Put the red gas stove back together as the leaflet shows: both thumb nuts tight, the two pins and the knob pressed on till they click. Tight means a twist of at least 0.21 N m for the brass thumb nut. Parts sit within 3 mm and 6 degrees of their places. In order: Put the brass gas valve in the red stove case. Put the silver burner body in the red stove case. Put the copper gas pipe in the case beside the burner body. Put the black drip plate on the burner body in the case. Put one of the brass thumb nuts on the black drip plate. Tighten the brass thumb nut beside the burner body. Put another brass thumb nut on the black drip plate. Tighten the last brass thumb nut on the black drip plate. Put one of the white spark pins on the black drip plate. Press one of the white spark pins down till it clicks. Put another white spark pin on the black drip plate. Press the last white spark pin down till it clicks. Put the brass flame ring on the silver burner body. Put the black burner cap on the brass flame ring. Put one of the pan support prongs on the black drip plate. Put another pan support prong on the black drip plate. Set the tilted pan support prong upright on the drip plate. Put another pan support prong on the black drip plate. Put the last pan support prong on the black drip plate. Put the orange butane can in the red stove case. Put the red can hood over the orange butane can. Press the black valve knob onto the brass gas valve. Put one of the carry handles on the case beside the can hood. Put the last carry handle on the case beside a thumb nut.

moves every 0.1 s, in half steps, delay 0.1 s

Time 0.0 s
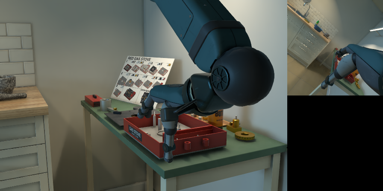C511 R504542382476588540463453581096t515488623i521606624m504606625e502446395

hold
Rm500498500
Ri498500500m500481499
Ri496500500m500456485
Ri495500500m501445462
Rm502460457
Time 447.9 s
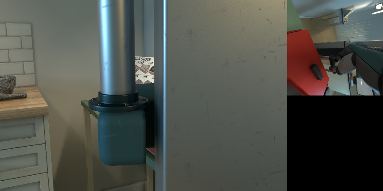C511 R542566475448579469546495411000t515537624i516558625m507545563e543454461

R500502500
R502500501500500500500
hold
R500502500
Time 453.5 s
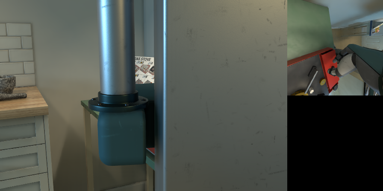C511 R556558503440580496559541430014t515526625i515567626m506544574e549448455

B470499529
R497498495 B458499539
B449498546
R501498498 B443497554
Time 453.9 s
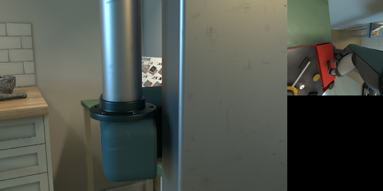C511 R545558490440580490565541436014t515526625i515567626m506544574e542448440

R500498500 B439497558
B437497559
B437497559
B441497556
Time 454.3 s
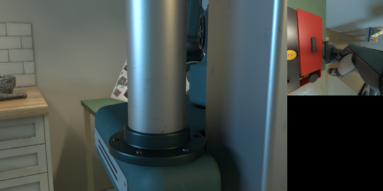C511 R528558464443580479576541449014t515526625i515567626m506544574e535448414

B448497550
B457498541
B467499529
B479499519
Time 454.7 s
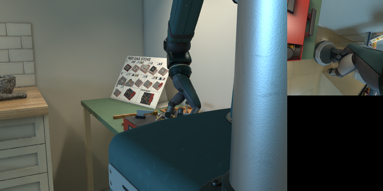C511 R519558442447580472582541460014t515526625i515567626m506544574e532448394

R501502503500500500500 B492500509
R501502504 B504500507
B515500516
B525500529
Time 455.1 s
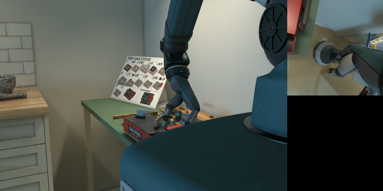C511 R517558438447580471583541462014t515526625i515567626m506544574e532448393

R496502501 B534501540
B543502550
R496502501 B550503557
B557503562
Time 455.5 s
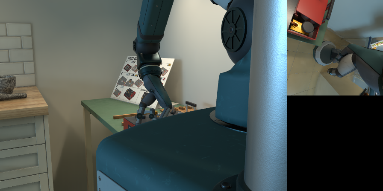C511 R496558446451580465587541472014t515526625i515567626m506544574e515448402

B562504566
B565504571
R496500499 B567505573
B568505573
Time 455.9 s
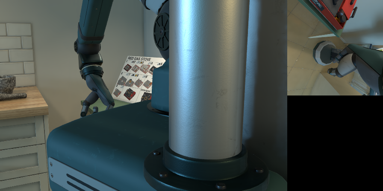C511 R454558453459580456591541489014t515526625i515567626m506544574e482448414

B567505571
B564504568
B560504564
B555503558
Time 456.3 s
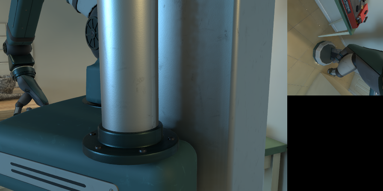C511 R402558451471580447591541512014t515526625i515567626m506544574e435448419

B547503550
R504498501 B539502541
B530502531
B521501521
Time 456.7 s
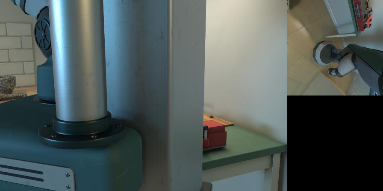C511 R374558444479580444588541524014t515526625i515567626m506544574e415448418

R504500501 B511501510
R505500504 B503501500
B501501492
B503501483
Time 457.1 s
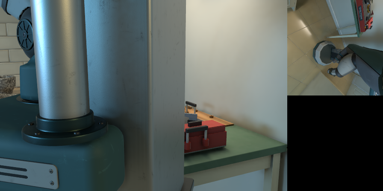C511 R367558442480580443587541527014t515526625i515567626m506544574e408448418

B506501474
B508500465
B509500457
B510500450
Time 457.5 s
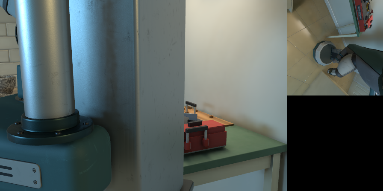C511 R371558452475580445589541519014t515526625i515567626m506544574e410448426

R501500503 B512500444
R501500503 B514500437
B515500430
B516499425
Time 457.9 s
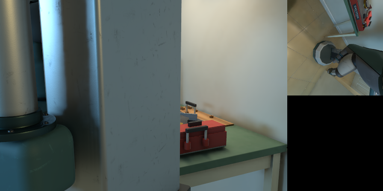C511 R380558469467580449591541506014t515526625i515567626m506544574e414448435

B517499420
R502500501 B518499418
R502500501500502500500 B518499416
B519499414
